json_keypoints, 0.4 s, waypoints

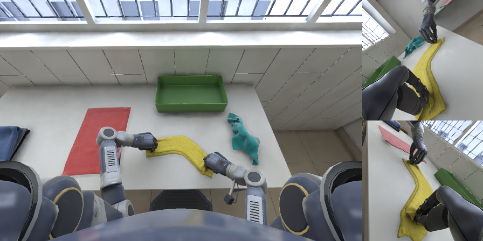R 263 -126 807, 19 21 -96, 63 72 28, 0, tips 15 38 124, 21 49 125, 5 48 126, -13 47 122, -28 49 110. L 348 145 808, 5 -27 -96, -14 95 -27, 0, tips 16 -37 121, 21 -44 123, 7 -46 125, -13 -47 121, -27 -49 110. Base. Head 0 58. Camera 100 0 1485, 53 0 -85, 0 -100 0
{"right": {"points": [240.9, -151.0, 922.4, 256.7, -133.3, 804.3, 269.4, -118.8, 809.9], "thumb": [15.5, 38.0, 124.1], "index": [21.4, 49.3, 125.3], "middle": [4.8, 48.2, 126.0], "ring": [-13.0, 46.9, 122.0], "little": [-27.6, 49.3, 109.6]}, "left": {"points": [342.3, 177.5, 923.1, 346.4, 154.5, 805.0, 349.2, 135.5, 810.5], "thumb": [15.7, -36.8, 121.4], "index": [20.6, -44.2, 123.4], "middle": [7.3, -45.6, 124.9], "ring": [-12.8, -46.6, 121.1], "little": [-27.1, -48.6, 109.5]}, "base": [0.0, 0.0, 0.000], "head": [0.000, 1.011]}

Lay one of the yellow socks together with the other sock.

{"right": {"points": [232.0, -152.2, 923.8, 247.6, -134.7, 805.7, 260.6, -119.9, 811.4], "thumb": [18.7, 68.9, 109.2], "index": [18.8, 30.3, 116.5], "middle": [4.9, 37.8, 120.0], "ring": [-13.0, 46.8, 122.0]}, "left": {"points": [328.2, 179.5, 924.4, 332.3, 156.5, 806.3, 335.2, 137.5, 811.8], "thumb": [18.5, -58.2, 112.2], "index": [18.8, -30.1, 115.7], "middle": [4.7, -37.7, 120.5], "ring": [-12.8, -46.5, 121.2], "little": [-27.0, -48.6, 109.5]}}
